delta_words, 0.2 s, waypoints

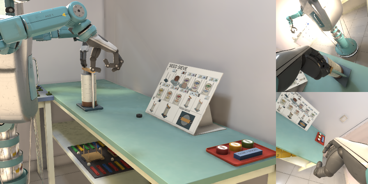R -107 174 1098, 0 100 1, 97 0 25, 21, tips 16 21 106, 17 72 107, 6 44 74. L -325 253 1965, 1 100 0, -2 0 100, 22, tips 20 -28 124, 23 -65 125, 6 -65 125. Base. Camera 1273, 0 21 98, 100 0 0

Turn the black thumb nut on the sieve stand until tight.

R away 1 open 1t500499501i499500500m500500500 L left 1 down 2 ccw 7 close 13t500501500i500499500m500499500 B500500500
